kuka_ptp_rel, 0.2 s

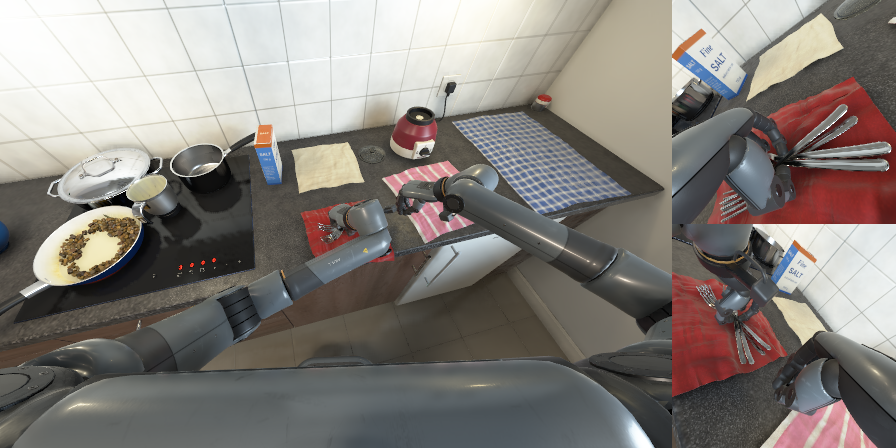R joints 18 67 -35 114 69 -43 -7, 546 -226 972, 6 6 -100, 70 71 8, 0, tips 16 43 123, 24 53 125, 6 52 125, -13 51 121. L joints 31 1 -57 78 -11 -95 95, 536 -45 902, 0 0 -100, -83 -55 0, 2, tips 17 -34 107, 25 -59 108, 6 -45 63, -14 -43 56. Torso joints 777. Base. Head -2 55. Camera 122 -3 1521, 57 -2 -82, -3 -100 0

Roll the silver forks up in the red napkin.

R: GRIP(0.4)
L: GRIP(0.0)
